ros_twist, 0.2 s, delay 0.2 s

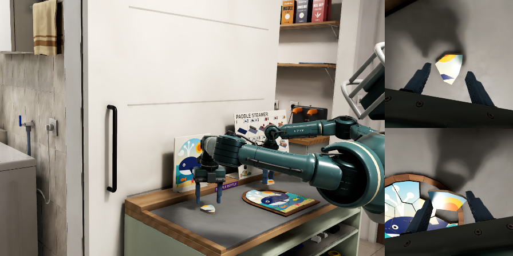R 570 -105 61, 1 0 -100, 32 -95 1, 64. L 536 272 50, -1 0 -100, -51 -86 0, 66. Base. Camera -465 1180 520, 76 -63 -15, -63 -78 4

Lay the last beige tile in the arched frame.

right_twist: {linear: {x: -0.011, y: 0.036, z: -0.026}, angular: {x: 0.00, y: 0.00, z: -0.38}}
right_gripper: {position: 0.060}
left_twist: {linear: {x: 0.000, y: 0.000, z: 0.000}, angular: {x: 0.00, y: 0.00, z: 0.00}}
left_gripper: {position: 0.066}
cmd_vel: {linear: {x: 0.000, y: 0.000}, angular: {z: 0.00}}
